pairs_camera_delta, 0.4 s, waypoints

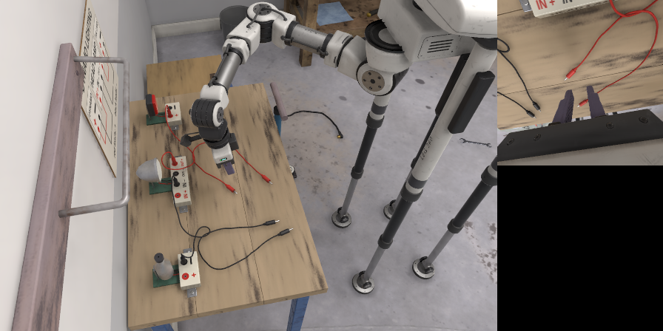R -56 1 1140, 19 56 80, -22 -77 59, 26. Camera 992, -2 -61 -79

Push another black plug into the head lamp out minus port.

position x=+78 y=+130 z=-65 rotation rx=+5.8 ry=+22.0 rz=-18.7
